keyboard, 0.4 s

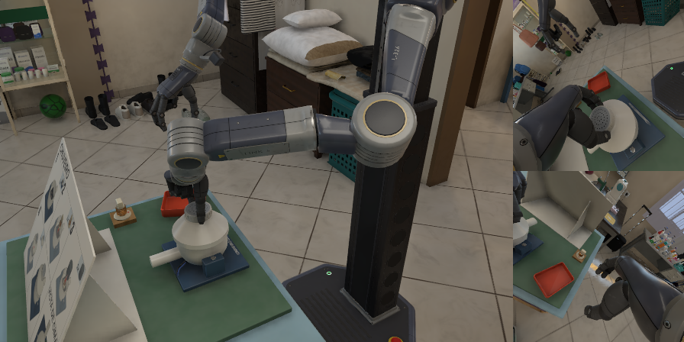R -216 449 1001, 0 100 0, -88 0 -47, 68, tips 15 6 124, 24 88 126, 6 88 125, -10 40 66, -21 39 59. L -138 517 713, 0 100 0, 29 0 -96, 47, tips 14 -13 124, 24 -75 125, 6 -76 125, -10 -40 59, -21 -40 54. Base. Camera 666, -2 52 86, 100 3 0

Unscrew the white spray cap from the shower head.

R> x1 L> q44 x15 thumb -1 9 4 index 1 -3 2 middle 0 -3 2 ring 0 -1 -1 little -1 -1 -2
